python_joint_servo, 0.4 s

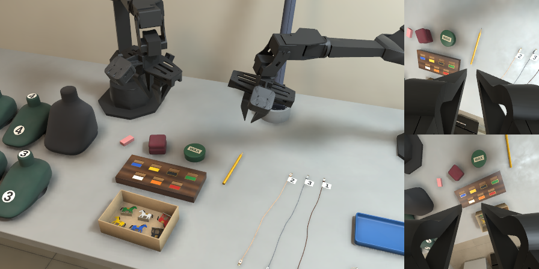R joints 37 10 72 0 104 60, 370 -240 1032, -8 -6 -99, 39 92 -9, 29. L joints 60 32 50 8 85 65, 309 -24 975, 0 -26 -97, -8 96 -26, 14. Camera 1137 121 1583, -75 -24 -62, -30 95 -1
right.servo_j([0.640, 0.168, 1.264, -0.005, 1.810, 1.042])
right.gripper.move(0.029)
left.servo_j([1.056, 0.560, 0.872, 0.132, 1.483, 1.135])
left.gripper.move(0.014)

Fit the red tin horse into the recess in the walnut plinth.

right.servo_j([0.563, 0.454, 1.042, 0.113, 1.855, 1.428])
right.gripper.move(0.008)
left.servo_j([0.950, 0.461, 1.132, 0.334, 1.093, 0.950])
